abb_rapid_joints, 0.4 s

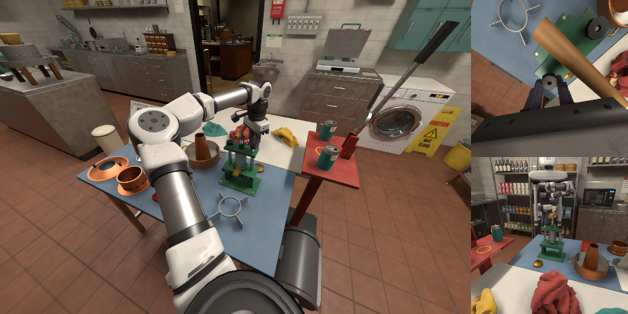R joints -44 113 94 84 66 88 -166, 804 -1 279, 1 0 -100, 80 59 0, 27. Torso joints 596. Base. Head 7 41. Camera 254 10 676, 75 9 -66, 12 -99 0
MoveAbsJ [-43.7,113.5,94.1,84.4,66.4,88.1,-165.9], vmax, fine, tool0;
g_MoveTo 26.8;
Set_torso [595.9];
Set_base [0.0,0.0,0.0];
Set_head [7.0,41.0];

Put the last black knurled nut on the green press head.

MoveAbsJ [-43.7,112.6,95.0,85.1,67.2,86.9,-166.8], vmax, fine, tool0;
g_MoveTo 15.8;
